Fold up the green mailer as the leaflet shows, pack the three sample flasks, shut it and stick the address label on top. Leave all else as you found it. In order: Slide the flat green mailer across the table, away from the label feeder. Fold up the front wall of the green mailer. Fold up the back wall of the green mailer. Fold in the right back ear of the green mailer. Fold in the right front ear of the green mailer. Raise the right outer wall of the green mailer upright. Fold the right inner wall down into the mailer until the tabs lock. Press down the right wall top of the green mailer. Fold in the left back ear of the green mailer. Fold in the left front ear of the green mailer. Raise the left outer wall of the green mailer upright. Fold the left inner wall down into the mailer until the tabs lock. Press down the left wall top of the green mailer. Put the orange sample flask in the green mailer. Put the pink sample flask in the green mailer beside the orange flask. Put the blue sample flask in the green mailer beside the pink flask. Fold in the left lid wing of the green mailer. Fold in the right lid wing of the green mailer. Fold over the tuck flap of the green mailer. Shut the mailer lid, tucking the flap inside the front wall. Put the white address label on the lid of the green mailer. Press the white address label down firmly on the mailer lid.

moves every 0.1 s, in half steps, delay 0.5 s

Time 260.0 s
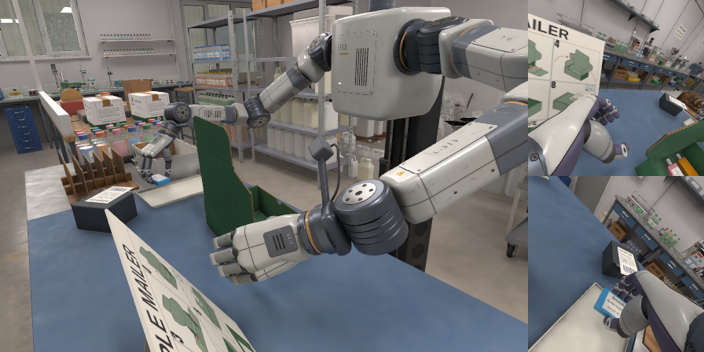C520 R412584494496600495438494422041t516520624i521575625m504575625r488575622l472572609e489550569 L487569364460553575588500547049t515485624i521421625m504422625r487421622l472419609e599511357

R617488458498468499500
R617488456498468499500
R614490450498466499500
R610492443498466499500
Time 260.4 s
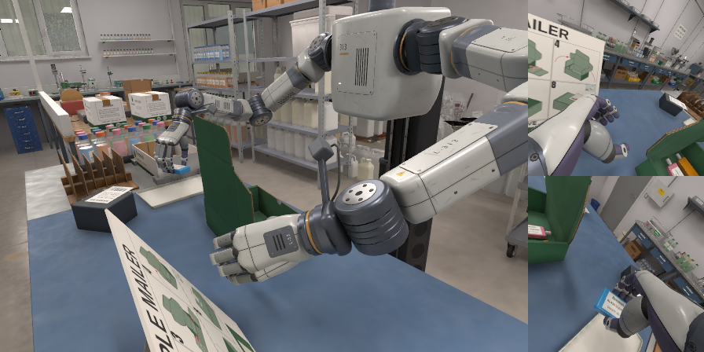C520 R431575487498600493459492409041t516520624i521575625m504575625r488575622l472572609e491550574 L487569364460553575588500547049t515485624i521421625m504422625r487421622l472419609e599511357

R600494429496466499500t499523494i500487498m501494499
R587498416496466501500
R571502401498466500500
R558504391498466500500
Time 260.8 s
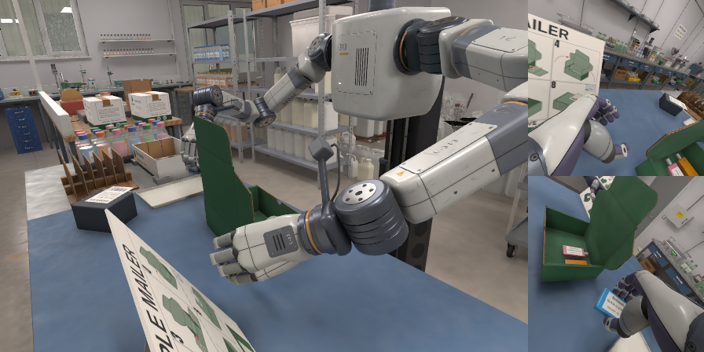C520 R454573479499600491479491403041t516520624i521575625m504575625r488575622l472572609e494552575 L487569364460553575588500547049t515485624i521421625m504422625r487421622l472419609e599511357

R551506385498466499500
R548508384498468499500
R546508384498468500500
R545510386496470501500
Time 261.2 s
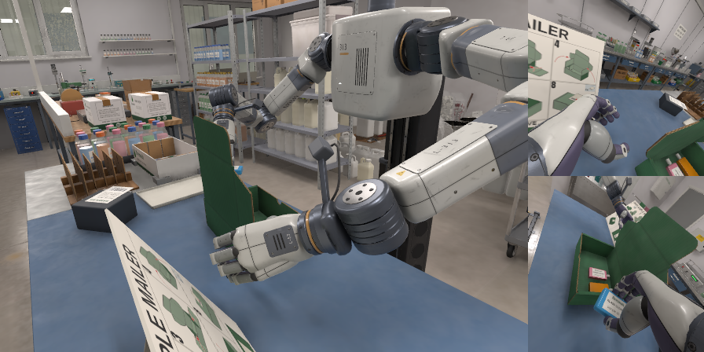C520 R474572466501599489502489401041t515520624i521575625m504576625r488575622l472572609e494556567 L487569364460553575588500547049t515485624i521421625m504422625r487421622l472419609e599511357

R544514391496470501500
R538520400496472501500
R523536431498482500500
R507548461498490500500
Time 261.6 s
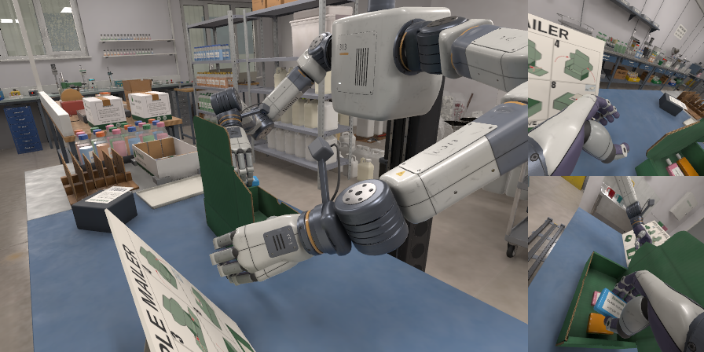C520 R485573444505599489524488404041t515520624i521575625m505576625r488575622l472572609e490557546 L487569364460553575588500547049t515485624i521421625m504422625r487421622l472419609e599511357

R499538488
R500516498
hold
R500500500
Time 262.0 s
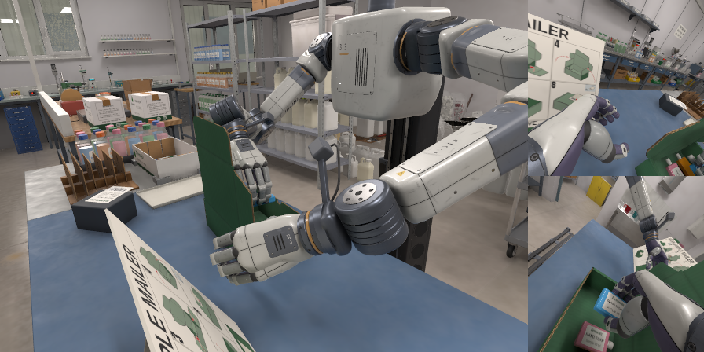C520 R493576423506599488543487411041t515520624i521575625m505576625r488575622l472572609e491555525 L487569364460553575588500547049t515485624i521421625m504422625r487421622l472419609e599511357

hold
R496514499
R491540496
R489562496
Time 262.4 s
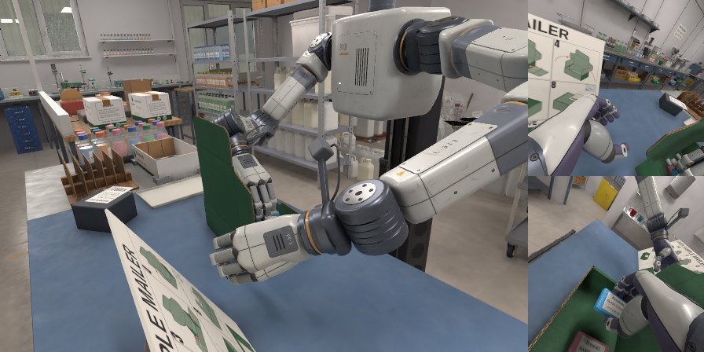C520 R494583417507599488547486413041t515520624i521575625m505576625r488575622l472572609e493556520 L487569364460553575588500547049t515485624i521421625m504422625r487421622l472419609e599511357

R491568496500498500500
R493562498
R497550497
R500534500t500511498i500494499m500497499r500498500
